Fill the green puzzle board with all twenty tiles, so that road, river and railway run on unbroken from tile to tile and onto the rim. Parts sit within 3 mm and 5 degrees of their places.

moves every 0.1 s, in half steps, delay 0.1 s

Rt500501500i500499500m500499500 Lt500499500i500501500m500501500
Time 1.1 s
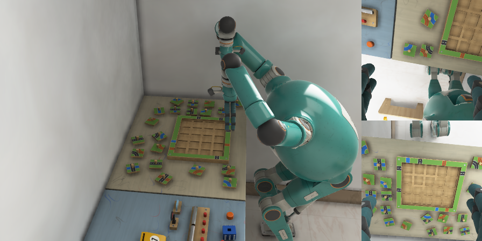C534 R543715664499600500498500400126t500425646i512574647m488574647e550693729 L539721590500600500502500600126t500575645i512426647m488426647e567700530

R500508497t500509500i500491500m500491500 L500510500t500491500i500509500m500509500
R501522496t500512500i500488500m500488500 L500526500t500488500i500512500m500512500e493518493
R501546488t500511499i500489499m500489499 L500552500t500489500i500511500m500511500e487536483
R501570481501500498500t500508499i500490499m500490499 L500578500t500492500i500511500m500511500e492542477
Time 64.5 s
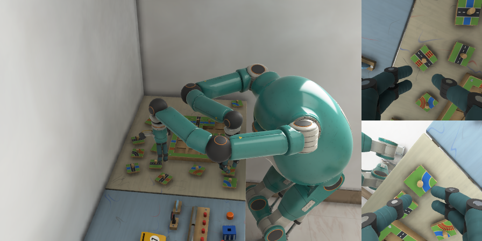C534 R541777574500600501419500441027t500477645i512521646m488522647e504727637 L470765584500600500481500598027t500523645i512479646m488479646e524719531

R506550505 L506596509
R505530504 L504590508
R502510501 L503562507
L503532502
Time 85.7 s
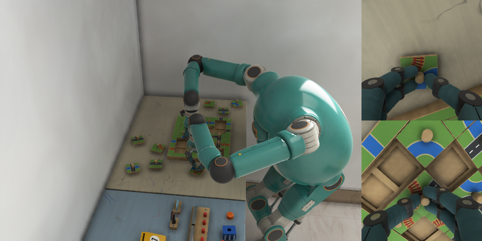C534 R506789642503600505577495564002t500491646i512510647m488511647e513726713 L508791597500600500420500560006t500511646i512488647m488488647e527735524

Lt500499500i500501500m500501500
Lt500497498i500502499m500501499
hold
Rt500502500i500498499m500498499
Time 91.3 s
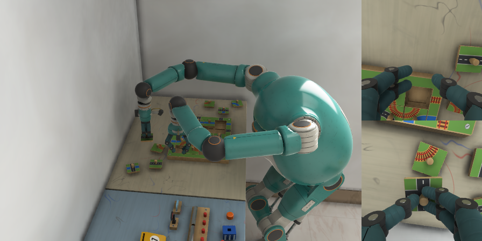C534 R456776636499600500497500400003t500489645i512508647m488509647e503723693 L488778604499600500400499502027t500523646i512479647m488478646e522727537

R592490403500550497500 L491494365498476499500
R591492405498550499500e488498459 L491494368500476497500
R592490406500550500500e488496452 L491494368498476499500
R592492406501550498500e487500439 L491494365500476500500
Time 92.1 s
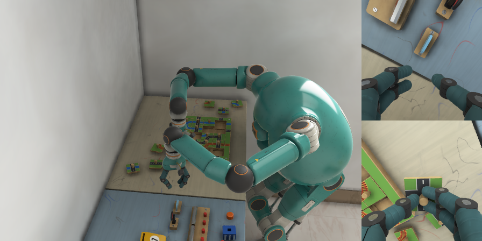C534 R492773597500600500434500425003t500489645i512508647m488509647e498723671 L483776547500600500406500466027t500523646i512479647m488478646e541724498

R529496469500516500500 L490492367500476500500
R514500488498508499500 L493494367500476500500
L491494368499476502500
L491494368497474500500
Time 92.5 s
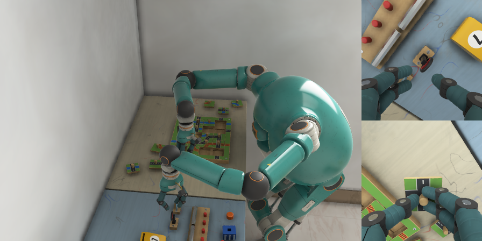C534 R496773593500600500428500431003t500489645i512508647m488509647e498723667 L481774521500600501413501451027t500523646i512479647m488478646e548723490

L493494369498476499500
L492494384500480500500
L494494402499482502500
R500500500 L496496430497486500500
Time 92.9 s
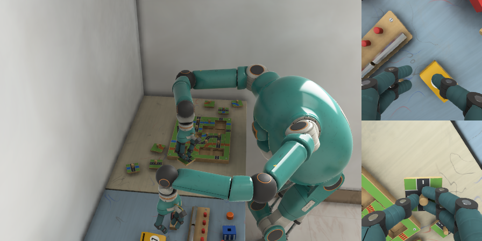C534 R496773593500600499428500431003t500489645i512508647m488509647e498723667 L479773492500600501423500436027t500523646i512479647m488478646e554721486

L496498458498492499500
L497500483
L498500496
L500500500499500502500
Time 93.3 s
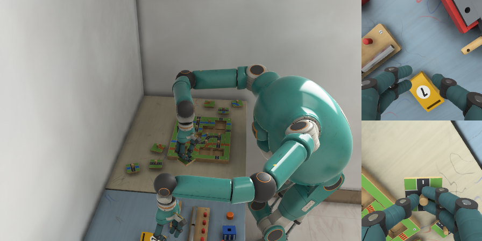C534 R496773593500600499428500431003t500489645i512508647m488509647e498723667 L478773487501600500425501433027t500523646i512479647m488478646e553721487

hold
hold
hold
B499501495
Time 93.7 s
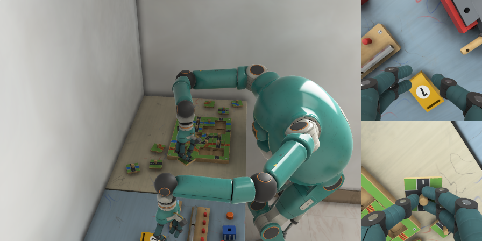C534 R496773593500600499428500431003t500489645i512508647m488509647e498723667 L478773487500600500426500433027t500523646i512479647m488478646e553721486

B497503485
B495505473
B493506463
B492508453
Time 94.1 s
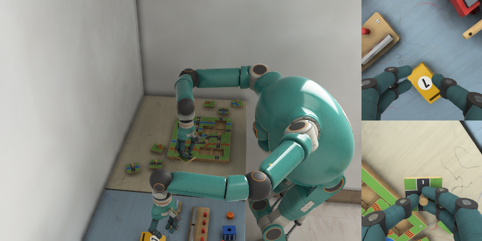C534 R497773600500600500423500436003t500489645i512508647m488509647e505723674 L472773495500600500421500439027t500523646i512479647m488478646e547721490

B491509444
B490511437
B488512431
B487513426
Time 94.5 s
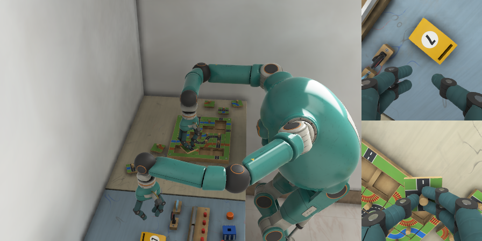C534 R502773619500600499413500451003t500489645i512508647m488509647e523723689 L457773520500600500411500455027t500523646i512479647m488478646e530721500

B487513423
B487514421
B487514421
B487514422
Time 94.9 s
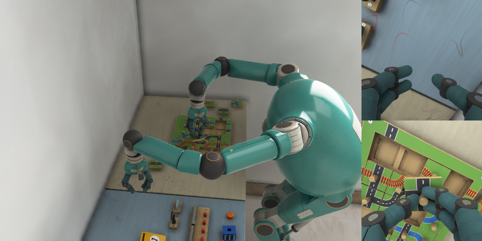C534 R513773639500600499404500473003t500489645i512508647m488509647e550723703 L446773554500600500403500477027t500523646i512479647m488478646e512721518

R500500500501500498500 B488513424
B489512429
B489511434
B490510441
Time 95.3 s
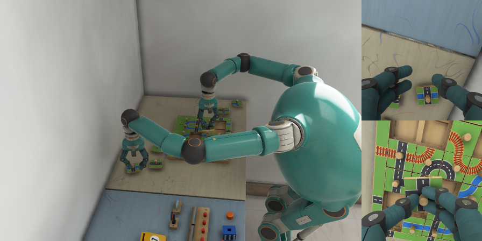C534 R527773656500600500400500494003t500489645i512508647m488509647e576723710 L443773587500600500400500498027t500523646i512479647m488478646e500721538

B491509450
B493507459
B495505469
B497503480
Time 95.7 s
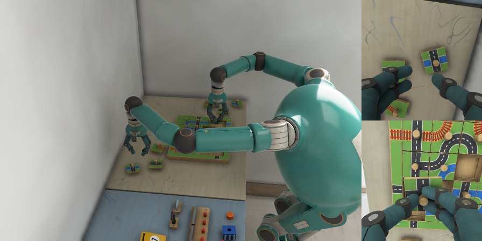C534 R537773664500600500400500507003t500489645i512508647m488509647e593723712 L445773607500600500401500511027t500523646i512479647m488478646e495721551

B498501491
hold
hold
hold
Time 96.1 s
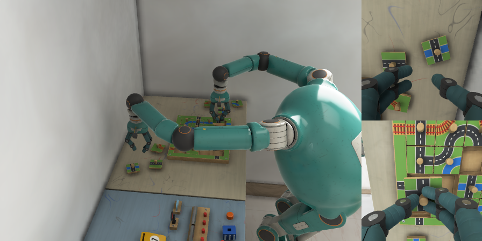C534 R538773665500600500400500509003t500489645i512508647m488509647e595723712 L446773609500600500401500513027t500523646i512479647m488478646e495721552

hold
R502502501 L492506494500516500500
R503506502500502500500 L481516489500534500500
R504512505 L467538481500554500500
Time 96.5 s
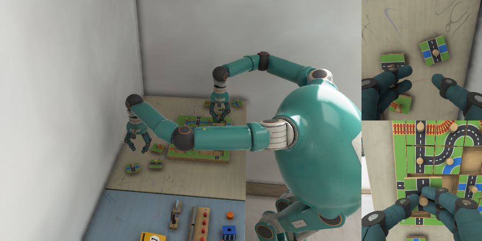C534 R539773666500600500400500509003t500489645i512508647m488509647e595723712 L444774608500600500402500521027t500523646i512479647m488478646e495721552

R505514506500504500500 L460554476501568498500
R507516507500504500500 L466554478500558500500
R507516507500504500500 L476544485500540500500
R505522506 L487524493500522500500
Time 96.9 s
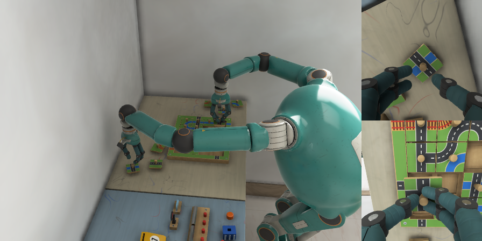C534 R540776667500600500401500512003t500489645i512508647m488509647e597725713 L437784604500600500419500559027t500523646i512479647m488478646e494725555

R502528504
R502536501
R501540498
R500526500
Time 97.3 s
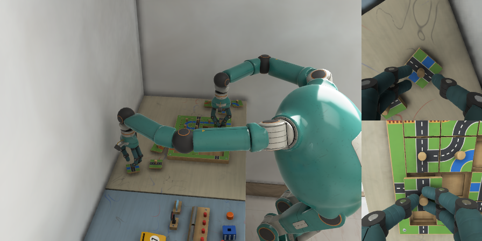C534 R540784667501600500401501513003t500489645i512508647m488509647e598730714 L436786604500600500423500564027t500523646i512479647m488478646e495726556

R500510500
R500500500502502501500
R500500500
R500500500500500500500
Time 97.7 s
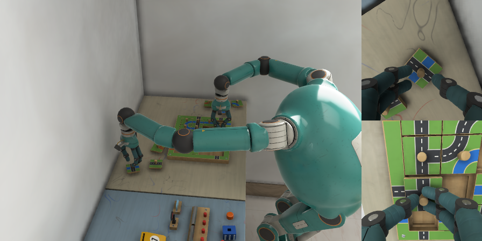C534 R540785667500600500401500513003t500489645i512508647m488509647e598730713 L436786604500600500423500564027t500523646i512479647m488478646e495726556

hold
Lt500495500i500505500m500504500
R500504500 L499504502t500494500m500505500
R502510501 L499510504t500494500i500506500
R502514501 L499522504t500494500i500506500m500505500
